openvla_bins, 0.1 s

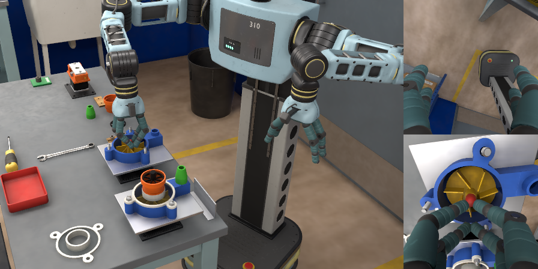R -194 18 1293, 3 91 41, 93 -18 33, 4, tips 18 -10 131, 19 11 131, -19 6 130, -19 -6 130. L 230 25 1150, -3 84 54, -78 -36 51, 112, tips 19 66 131, 19 -66 131, -19 -66 131, -19 66 131. Base. Camera 1682, 3 -84 -54

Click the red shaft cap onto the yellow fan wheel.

128 123 125 128 128 128 1 128 126 129 128 132 130 128 130 129 128 126 129 128 128 128 128 128 128 255 128 128 128 128 128 128 128 128 128 128 128 128 128 128 128
